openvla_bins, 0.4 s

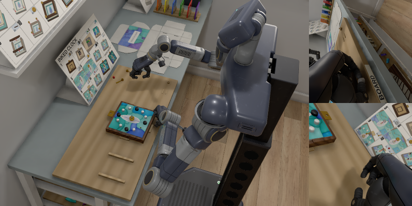R -76 -129 1783, -7 67 74, -98 9 -17, 12, tips 17 28 106, 18 66 108, 7 43 74, -10 40 66, -21 39 60. L 11 92 1682, -52 44 73, -32 69 -65, 2, tips 18 -34 106, 18 -57 109, 7 -44 65, -10 -41 58, -22 -41 53. Base. Camera 1330, 6 -67 -74

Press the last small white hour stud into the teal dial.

128 128 128 128 128 128 32 128 128 128 128 128 128 128 128 128 128 128 128 128 128 128 122 111 100 129 116 114 1 128 129 128 128 127 128 128 127 128 128 126 127 128 128 127 128 128 128
